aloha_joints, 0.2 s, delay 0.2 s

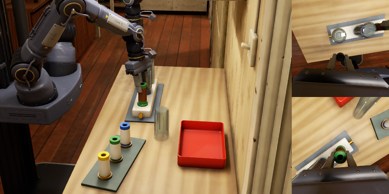R joints -11 39 16 100 -48 55 -94, 482 -82 121, 16 -10 -98, -50 -86 0, 34. L joints -23 20 -5 103 -19 65 13, 415 134 211, 0 0 -100, -26 -97 0, 26. Torso joints 481. Base. Camera 700 -1549 839, -12 88 -46, 99 13 -1
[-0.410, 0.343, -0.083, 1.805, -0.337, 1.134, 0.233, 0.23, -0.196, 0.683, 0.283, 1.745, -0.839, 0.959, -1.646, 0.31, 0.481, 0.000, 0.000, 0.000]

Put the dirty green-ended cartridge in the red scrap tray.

[-0.410, 0.342, -0.083, 1.806, -0.337, 1.134, 0.234, 0.00, -0.227, 0.682, 0.260, 1.726, -0.816, 0.992, -1.537, 0.00, 0.482, 0.000, 0.000, 0.000]
